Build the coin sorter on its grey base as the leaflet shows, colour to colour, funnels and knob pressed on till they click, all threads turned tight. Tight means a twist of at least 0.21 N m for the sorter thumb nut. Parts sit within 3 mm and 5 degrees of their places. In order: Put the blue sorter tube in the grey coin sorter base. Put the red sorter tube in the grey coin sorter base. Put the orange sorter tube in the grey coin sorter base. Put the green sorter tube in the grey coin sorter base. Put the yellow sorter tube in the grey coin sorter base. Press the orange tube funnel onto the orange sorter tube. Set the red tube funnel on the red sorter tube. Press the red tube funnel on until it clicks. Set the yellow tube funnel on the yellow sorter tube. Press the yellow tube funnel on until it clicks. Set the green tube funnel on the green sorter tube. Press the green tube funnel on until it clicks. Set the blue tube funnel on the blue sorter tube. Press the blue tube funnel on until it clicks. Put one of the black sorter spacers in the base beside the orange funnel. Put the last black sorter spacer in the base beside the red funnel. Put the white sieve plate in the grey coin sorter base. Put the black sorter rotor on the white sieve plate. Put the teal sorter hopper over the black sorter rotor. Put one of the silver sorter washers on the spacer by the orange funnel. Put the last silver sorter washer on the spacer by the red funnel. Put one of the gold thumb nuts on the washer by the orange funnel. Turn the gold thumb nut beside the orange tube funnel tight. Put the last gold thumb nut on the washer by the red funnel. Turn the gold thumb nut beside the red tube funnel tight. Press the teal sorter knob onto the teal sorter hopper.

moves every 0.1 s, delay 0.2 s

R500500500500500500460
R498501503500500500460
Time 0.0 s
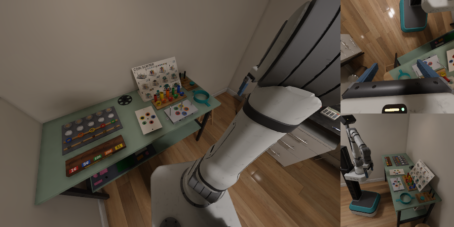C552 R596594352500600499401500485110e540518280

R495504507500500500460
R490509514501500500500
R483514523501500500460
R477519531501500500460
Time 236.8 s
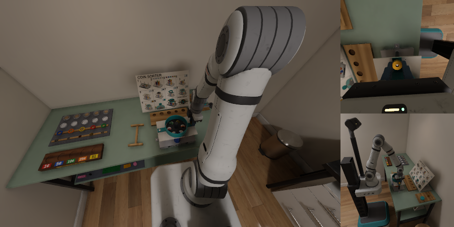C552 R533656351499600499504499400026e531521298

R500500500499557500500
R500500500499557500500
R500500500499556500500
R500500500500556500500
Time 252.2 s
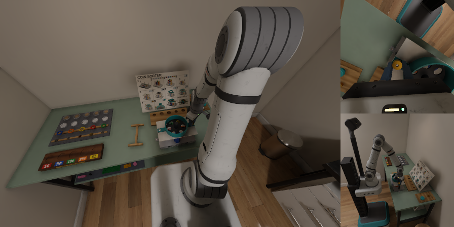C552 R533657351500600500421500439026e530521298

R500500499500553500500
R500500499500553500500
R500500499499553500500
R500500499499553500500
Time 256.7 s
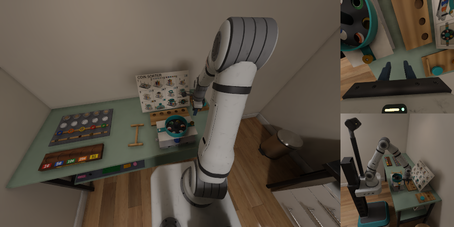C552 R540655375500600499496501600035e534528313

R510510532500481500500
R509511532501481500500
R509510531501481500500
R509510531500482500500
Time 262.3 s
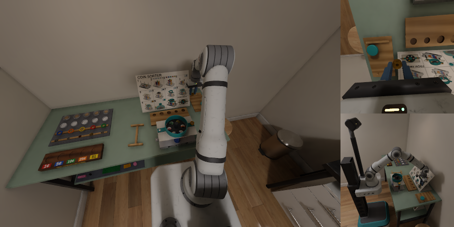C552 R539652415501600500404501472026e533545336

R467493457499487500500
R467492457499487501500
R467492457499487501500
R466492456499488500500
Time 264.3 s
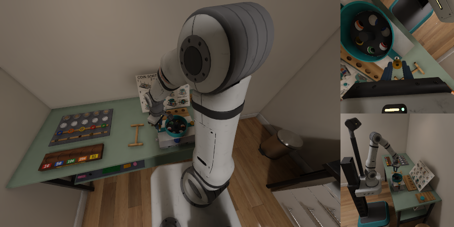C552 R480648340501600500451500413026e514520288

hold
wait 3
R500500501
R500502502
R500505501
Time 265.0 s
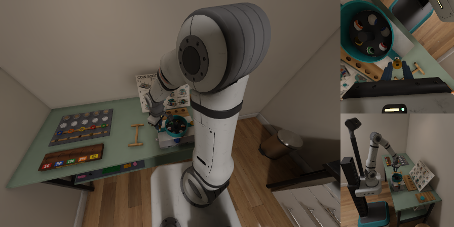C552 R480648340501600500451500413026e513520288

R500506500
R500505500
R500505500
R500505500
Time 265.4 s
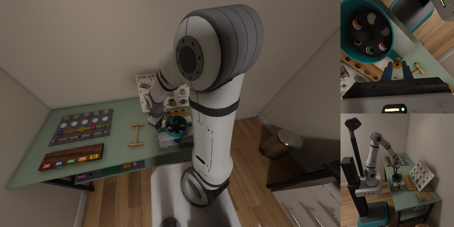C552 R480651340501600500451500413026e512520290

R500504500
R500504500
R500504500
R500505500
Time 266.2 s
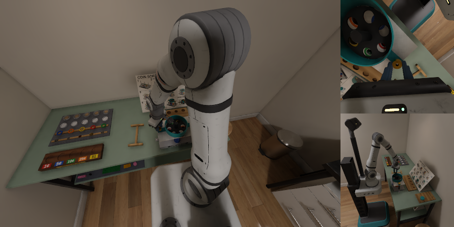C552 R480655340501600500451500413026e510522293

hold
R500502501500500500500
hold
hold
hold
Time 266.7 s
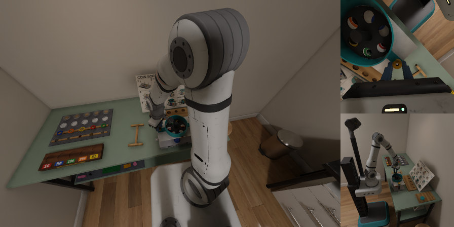C552 R480655340501600500451500413026e510522293

hold
R500502501500521500500
R500502501500542500500
R500502501500551500500
R500502501500552500500
R499502500500552500500
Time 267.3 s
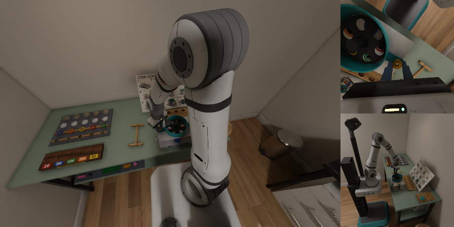C552 R480655340501600499422500438025e510522293

R499502500500552500500
R499502500500552500500
R499502500500552500500
R499502500500552500500
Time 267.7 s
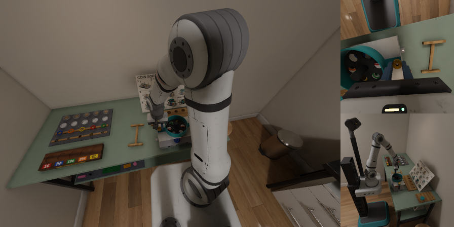C552 R480655340501600499400501509025e510522293

R499502500501552500500
R499502500501552500500
R498502500500552500500
R498502501500552501500
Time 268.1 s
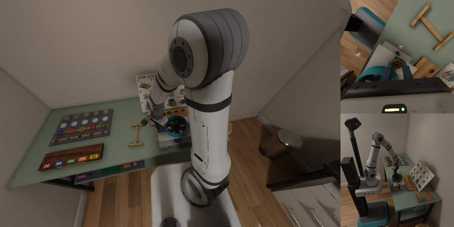C552 R480655340501600500434501575025e510522293

R498502501500552501500
R498502501500552500500
R498502501501552500500
R498502501501552500500
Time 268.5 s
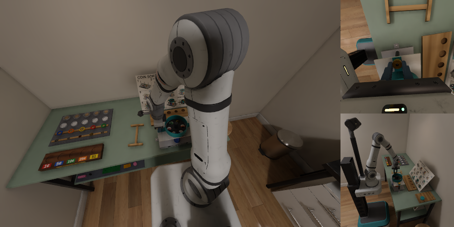C552 R480655340501600499504501600025e510522294

R498502501501549501500
R498502502500531501500
hold
R498502502500502500500
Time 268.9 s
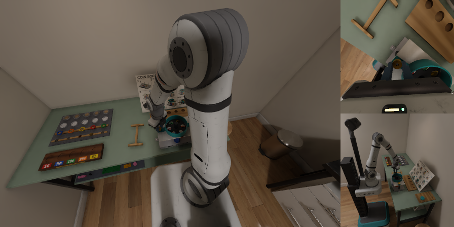C552 R480655340501600500563500577025e510522293

hold
hold
R500500501500500500500
hold
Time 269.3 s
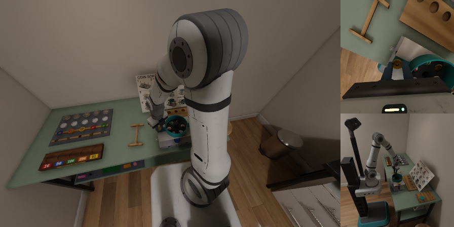C552 R480655340501600499571500571025e510522294

hold
hold
R500500500
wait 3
R500500500500500500510
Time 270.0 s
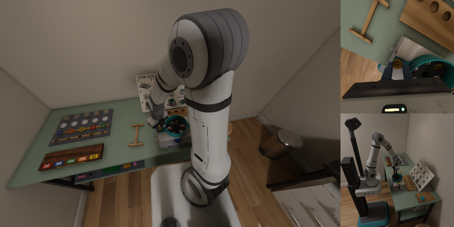C552 R481655340501600499571500571025e510522293

R500500500500500500507
hold
hold
hold
R500500501501486501500
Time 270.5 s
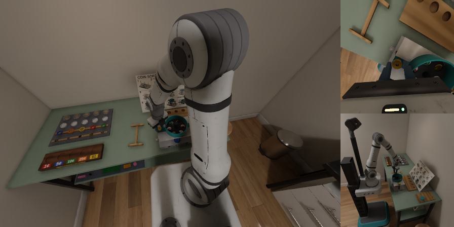C552 R481655340501600499571500571032e510522293

R499501501501464501500
R499501501500449500500
R499501500500444500500
R500500500500444500500
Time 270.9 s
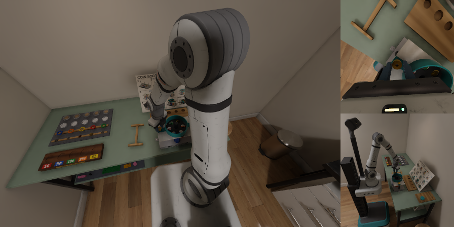C552 R480655340500600500552500586032e510522293

R500500500500444500500
R500500500500444500500
R500500500500444500500
R500500500500443500500
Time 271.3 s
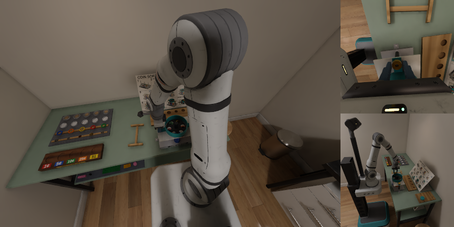C552 R480655340501600500462500592032e510522294

R500500500500443500500
R500500500500444500500
R500500500500444500500
R500500500500444500500
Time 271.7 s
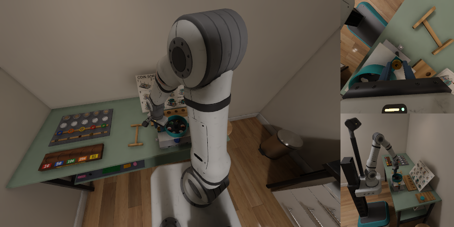C552 R480655340500600500410500543032e510522294

R500500500500444500500
R501499500500444500500
R501499499500444500500
R500500499500444500500
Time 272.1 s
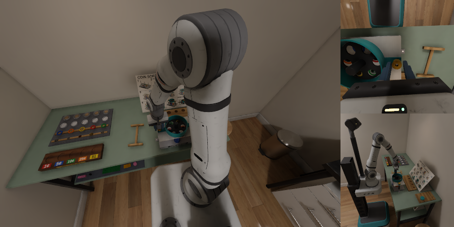C552 R480655340500600500412500453032e510522294

R500500500500444499500
R500500501500444500500
R500500500500444500500
R500500500500443500500
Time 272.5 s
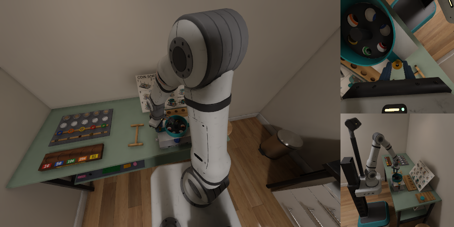C552 R480655340501600500475500403032e510522294

R500500500500443500500
R500500500500444500500
R500500500500444500500
R500500500500444500500
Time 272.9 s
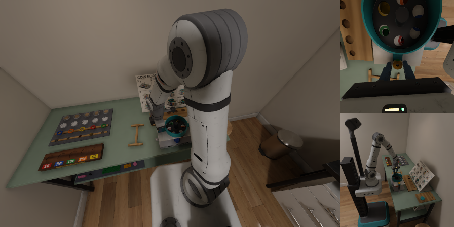C552 R480655340501600499546499411032e510522294

R500500500500444500500
R500499500500444501500
R500499500500444501500
R500500500500458500500
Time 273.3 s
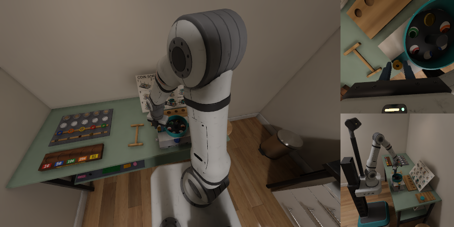C552 R480655340501600500599499485032e510522294

R500500500500480500500
hold
hold
R500500500500501500486
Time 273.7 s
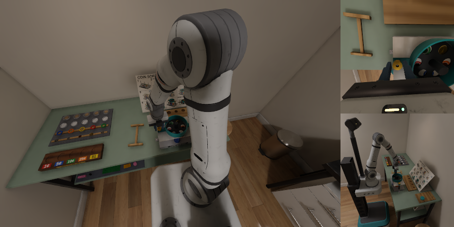C552 R480655340500600499594500533032e510522294

hold
hold
hold
hold
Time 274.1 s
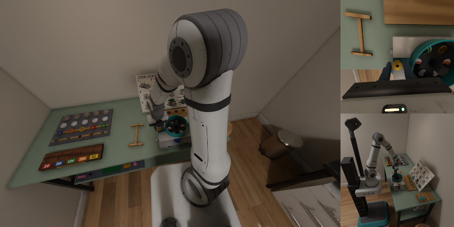C552 R480655340500600499595500532028e510522294

R500500499500513500500
R500500499500534500500
R500500499500548500500
R500500499500553500500
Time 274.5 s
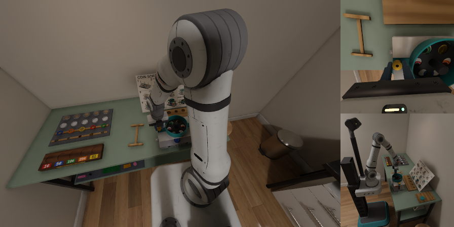C552 R480655340500600500598500519027e510522294

R499500499500553500500
R499500499500553500500
R499500499500553500500
R499500500500553500500
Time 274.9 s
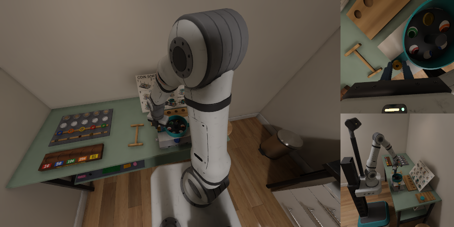C552 R480655340500600500589500454027e510522294

R498500500500553500500
R498500500500554500500
R498500500500554500500
R498500501500553500500
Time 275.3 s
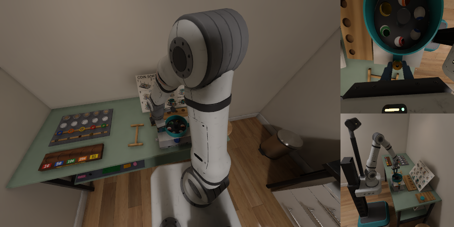C552 R480655340501600500521500402027e510522294

R498500501500553501500
R498500501500553501500
R498500501500553501500
R498500502500553500500
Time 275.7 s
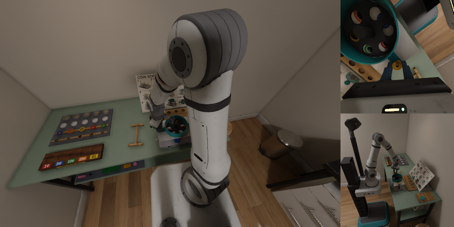C552 R481655340501600500455500411027e510522294

R499500502500553500500
R499500502501553501500
R499500502501553500500
R499500502501553500500
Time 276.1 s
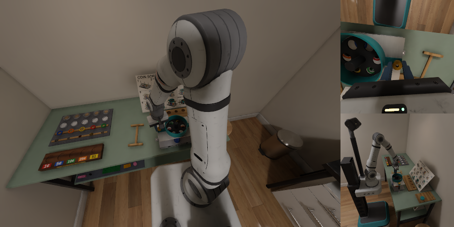C552 R480655340501600499403501478027e510522294

R500500502501553500500
R500500502501553500500
R500500502501554500500
R500500502500554500500
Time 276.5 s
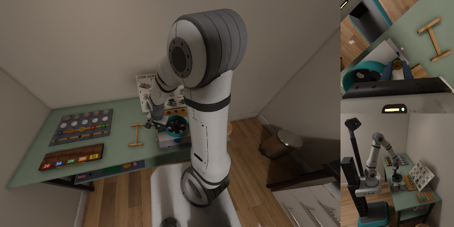C552 R480656340501600499415501552027e510522294

R501500502500553500500
R501500501501553500500
R501500501500553499500
R501500501500553499500
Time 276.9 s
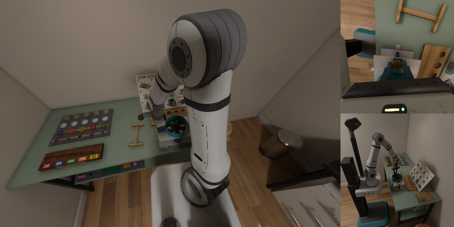C552 R480656340500600499467501595027e510522294

R501500501500553499500
R501500500500552500500
R501500500500539500500
R501500500500518500500
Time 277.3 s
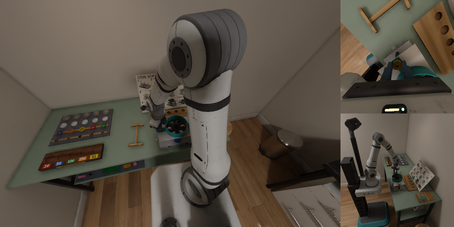C552 R480656340500600499552500585027e510522294

hold
hold
R501500500500500499510
R501500500500500499506
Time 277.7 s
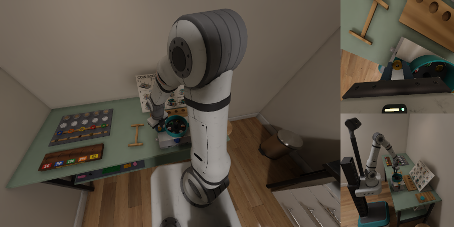C552 R480656340500600500572500569027e510522294

R501500500500500500500
hold
R500500500500495500500
R499500500500474500500
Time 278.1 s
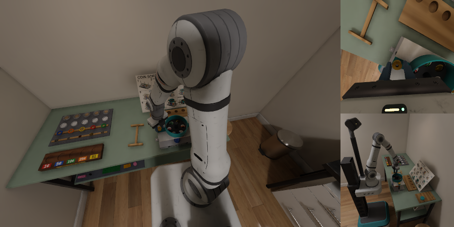C552 R480656340500600499572500569033e510522294

R499500500500454500500
R500499500500446500500
R500499500500444500500
R500500500500444500500
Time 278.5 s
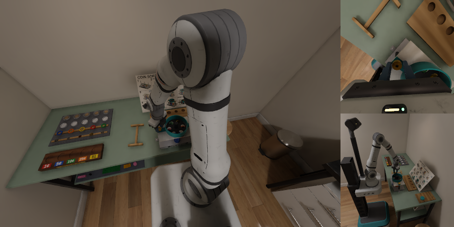C552 R480656340500600499544500590033e510522294

R500500500500444500500
R500500500500444500500
R500500500500444500500
R500500500500444500500
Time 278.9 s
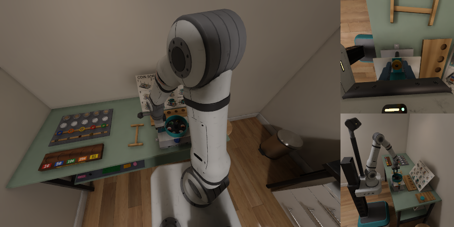C552 R480656340501600500463501593033e510522294

R500500500500444500500
R501500499500444500500
R501500499499443500500
R500499500499443500500
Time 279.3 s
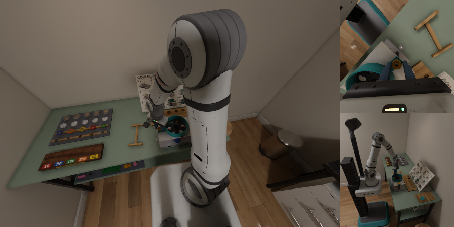C552 R480656340501600500403501526033e510522294

R500499501500444500500
R500500500500444500500
R500500499500444500500
R500500500500444500500
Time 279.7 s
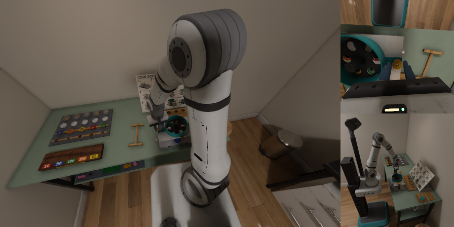C552 R480656340501600500411500455033e510522294

R500500500500444500500
R500500500500444500500
R500500500500444500500
R500500500500444500500
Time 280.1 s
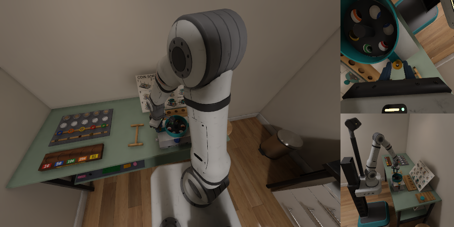C552 R480656340501600500484500401033e510522294

R500500500500444500500
R500500500500444500500
R500499500500443500500
R500499500500443500500
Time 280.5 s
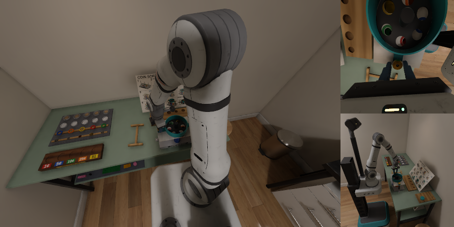C552 R480656340501600500562499421033e510522294

R500500500500444500500
R500500500500444500500
R500500500500449500500
R500500500500469500500
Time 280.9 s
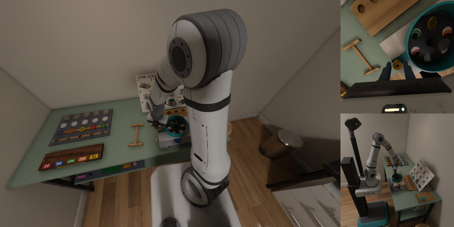C552 R480656340501600500600499493033e510522294

hold
hold
R500499500500500500485
hold
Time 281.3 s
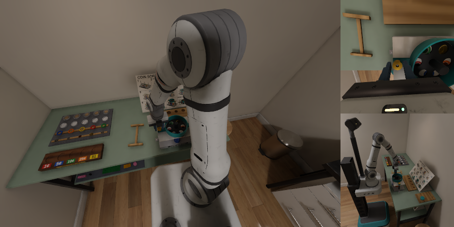C552 R480656340501600500595499531033e510522294

R500500500
hold
hold
R500500500500515500500
